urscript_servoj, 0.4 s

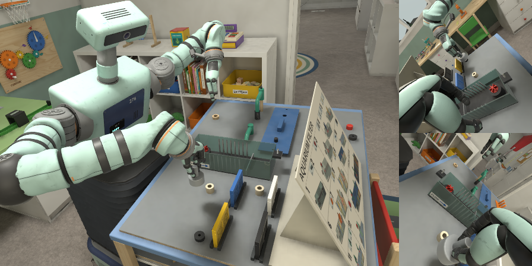R joints 107 72 -75 107 142 -69 -19, 515 -104 892, 1 0 -100, -2 100 0, 3, tips 13 27 104, 14 48 105, 6 37 55. L joints 85 104 -35 137 139 -71 22, 400 188 961, 0 0 -100, -50 87 0, 16, tips 13 -19 104, 13 -60 105, 6 -37 62. Torso joints 97. Base. Camera 886 -554 1364, -52 68 -52, 83 55 -11
servoj([1.8750, 1.2558, -1.3026, 1.8706, 2.4759, -1.2044, -0.3255]) # right
rq_move(245) # right
set_thumb([0.013, 0.027, 0.104]) # right
set_index([0.014, 0.048, 0.105]) # right
set_middle([0.006, 0.037, 0.055]) # right
servoj([1.4858, 1.8092, -0.6115, 2.3924, 2.4297, -1.2416, 0.3799]) # left
rq_move(203) # left
set_thumb([0.013, -0.019, 0.104]) # left
set_index([0.013, -0.060, 0.105]) # left
set_middle([0.006, -0.037, 0.062]) # left
set_torso([0.097])
set_base([0.000, 0.000, 0.0000])

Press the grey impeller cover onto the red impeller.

servoj([2.0393, 1.0658, -1.3491, 2.0153, 2.2335, -1.0431, 0.0954]) # right
rq_move(255) # right
set_thumb([0.014, 0.037, 0.101]) # right
set_index([0.015, 0.038, 0.102]) # right
set_middle([0.006, 0.038, 0.053]) # right
servoj([1.4859, 1.8103, -0.6108, 2.3924, 2.4309, -1.2413, 0.3793]) # left
rq_move(202) # left
set_index([0.012, -0.060, 0.106]) # left
set_middle([0.006, -0.037, 0.063]) # left
set_base([0.000, 0.000, -0.0005])
